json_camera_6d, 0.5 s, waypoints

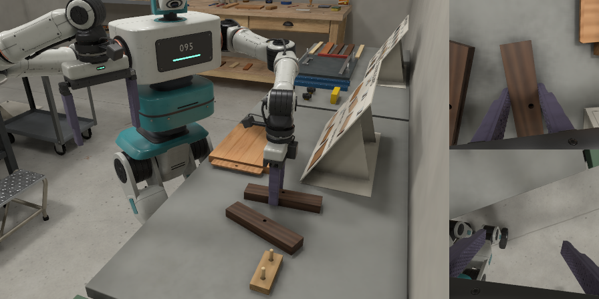R -267 -44 872, 2 88 48, -78 31 -54, 128. L 135 119 1001, 1 88 47, 34 -45 83, 45. Base. Camera 602, -2 -88 -48
{"right": {"position": [-0.267, -0.044, 0.872], "rotation": [0.627, 0.361, -0.690, -0.779, 0.314, -0.542], "gripper": 0.128}, "left": {"position": [0.135, 0.119, 1.001], "rotation": [-0.942, -0.148, 0.302, 0.336, -0.449, 0.828], "gripper": 0.045}, "base": [0.000, 0.000, 0.000]}

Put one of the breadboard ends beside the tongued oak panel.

{"right": {"position": [-0.269, -0.040, 0.870], "rotation": [0.616, 0.365, -0.698, -0.787, 0.310, -0.533], "gripper": 0.088}, "left": {"position": [0.135, 0.110, 0.996], "rotation": [-0.943, -0.146, 0.299, 0.332, -0.450, 0.829], "gripper": 0.035}, "base": [0.000, 0.000, 0.000]}
